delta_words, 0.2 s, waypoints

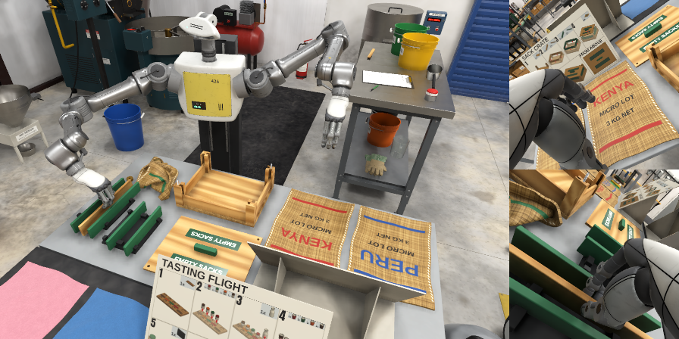R -534 864 940, 10 99 -4, 93 -11 -34, 5, tips 17 40 135, 25 60 136, 7 61 136, -11 61 132. L 289 644 1079, -1 100 0, 27 0 96, 104, tips 9 10 133, 25 -112 135, 6 -113 135, -11 -113 131. Base. Camera 918, 1 60 80, 100 -2 0

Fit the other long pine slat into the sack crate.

R left 1 up 6 near 1 tipaway 0 close 5t502524491i498488494m500493497r500495498 L right 0 tipaway 0 B500500500
